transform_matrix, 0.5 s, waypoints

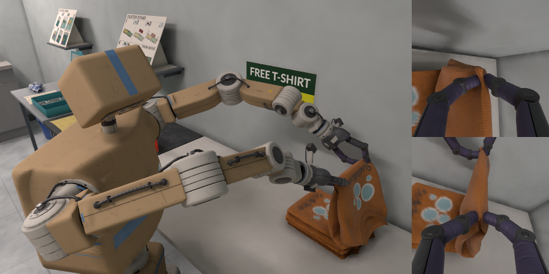R 628 112 1045, 70 51 -50, 71 -58 39, 3, tips 0 -10 144, 0 9 144. L 731 243 1048, 80 -13 -59, 50 -41 76, 1, tips 0 11 145, 0 -7 143. Base. Camera 419 -692 1579, -18 88 -44, 98 17 -5
right matrix: 0.088 0.709 0.699 0.628 0.628 -0.584 0.514 0.112 0.773 0.394 -0.497 1.045; gripper: 0.003; thumb: 0.000 -0.010 0.144; index: 0.000 0.009 0.144
left matrix: 0.339 0.497 0.799 0.731 0.902 -0.413 -0.126 0.243 0.267 0.763 -0.588 1.048; gripper: 0.001; thumb: 0.000 0.011 0.145; index: 0.000 -0.007 0.143
base: 0.000 0.000 0.000

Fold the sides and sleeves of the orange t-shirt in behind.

right matrix: 0.151 0.737 0.659 0.603 0.574 -0.608 0.548 0.132 0.805 0.295 -0.514 1.013; gripper: 0.000; thumb: 0.000 0.014 0.130; index: 0.000 -0.024 0.123
left matrix: 0.373 0.578 0.726 0.705 0.877 -0.476 -0.072 0.264 0.304 0.663 -0.684 1.015; gripper: 0.000; thumb: 0.000 -0.014 0.131; index: 0.000 0.025 0.123
